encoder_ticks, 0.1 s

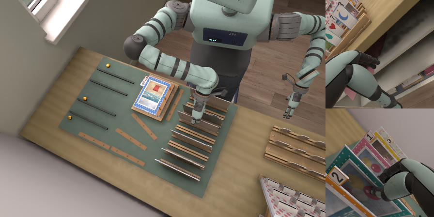R joints 122 46 -92 115 -142 99 -101, 520 -32 920, 3 0 -100, 98 -18 3, 1, tips 13 34 104, 17 47 105, 3 47 105. L joints -35 43 22 142 58 -66 35, 287 384 720, -1 0 -100, -100 0 1, 81, tips 13 10 103, 18 -89 104, 3 -90 105. Torso joints 141. Base. Camera 839 -5 1832, -34 -19 -92, -26 96 -10
3437,2573,996,3353,428,3174,893,1,13,34,104,17,47,105,3,47,105,1653,2539,2296,3669,2704,1297,2444,81,13,10,103,18,-89,104,3,-90,105,141,0,0,2048

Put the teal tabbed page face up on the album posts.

3455,2634,1013,3381,453,3181,854,1,14,45,100,17,40,102,4,44,103,1653,2540,2297,3671,2704,1296,2446,81,13,10,103,18,-89,104,3,-90,105,141,0,0,2048
